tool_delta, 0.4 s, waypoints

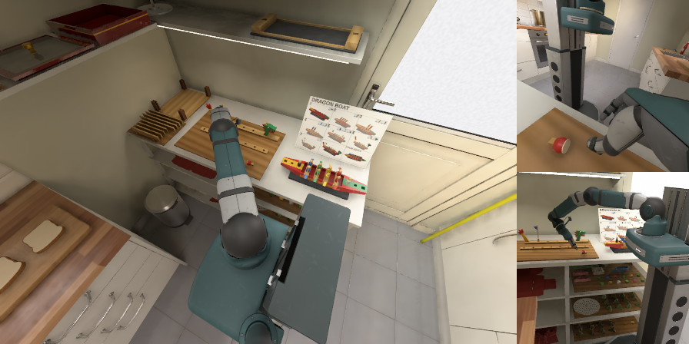R -124 768 631, 47 87 -16, -34 1 -94, 24, tips 15 20 124, 15 74 126, 6 44 74. Base. Head -65 55. Camera 1671, 0 82 57, 100 0 0

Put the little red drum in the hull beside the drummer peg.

R520467520500492505500t500500500i500500499m500500499 B500500500
